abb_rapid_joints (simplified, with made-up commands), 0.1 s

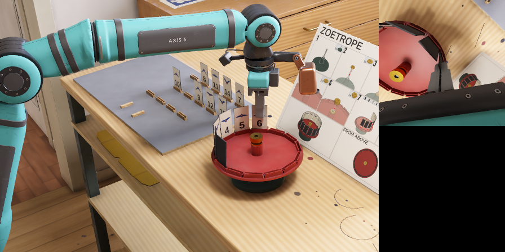R joints 10 16 78 0 87 22, 803 -134 126, -1 1 -100, 54 84 0, 1. Camera 178 -1332 888, 30 81 -51, 92 -39 -8
MoveAbsJ [10.3,15.6,77.8,0.4,87.1,22.3], v10, fine, tool0;
g_MoveTo 1.3;

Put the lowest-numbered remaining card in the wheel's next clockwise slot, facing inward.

MoveAbsJ [9.9,13.9,80.1,-0.1,85.7,15.3], v100, fine, tool0;
g_MoveTo 0.3;
